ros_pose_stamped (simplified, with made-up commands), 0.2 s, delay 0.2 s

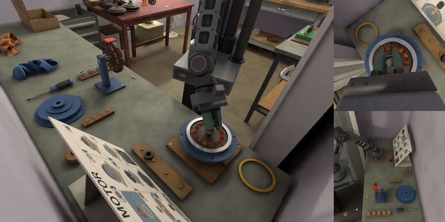R 522 189 135, 50 50 -70, 71 -71 0, 18. Base. Camera 943 213 547, -67 -29 -68, -44 89 5
pose: {position: {x: 0.5217, y: 0.1888, z: 0.1351}, orientation: {x: -0.852, y: -0.354, z: -0.357, w: 0.148}}
gripper: {position: 0.0176}
base: {forward: 0.0000, left: 0.0000, turn_left: 0.000}

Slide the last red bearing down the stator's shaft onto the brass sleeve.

pose: {position: {x: 0.5215, y: 0.1889, z: 0.1203}, orientation: {x: -0.852, y: -0.355, z: -0.357, w: 0.148}}
